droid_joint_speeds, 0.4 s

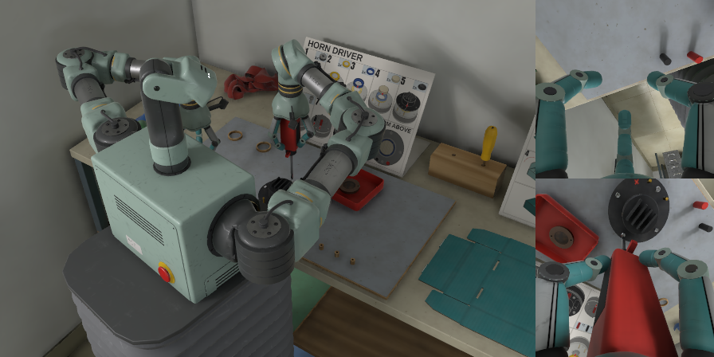R joints 90 -8 -80 73 -134 122 112, 471 142 1005, -1 3 -100, -30 95 3, 39, tips 0 -26 144, 28 11 145, -24 13 145. L joints 94 78 -96 134 -125 107 -51, 330 356 946, -1 0 -100, 29 -96 0, 60, tips 0 38 146, 33 -19 146, -33 -19 146. Torso joints 367. Base. Camera -456 -784 1986, 51 57 -64, 71 -70 -5

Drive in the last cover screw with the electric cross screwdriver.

[-0.05, 0.01, -0.02, 0.01, -0.02, -0.04, 0.02, 0.83, 0.000, 0.000, 0.000, 0.000, 0.000, 0.000, 0.000, 0.000, 0.000, 0.00, 0.00, 0.00, 0.00, 0.00, 0.00, 0.00, 0.58, 0.000, 0.000, 0.000, 0.000, 0.000, 0.000, 0.000, 0.000, 0.000, 0.000, 0.000, 0.000, 0.000]
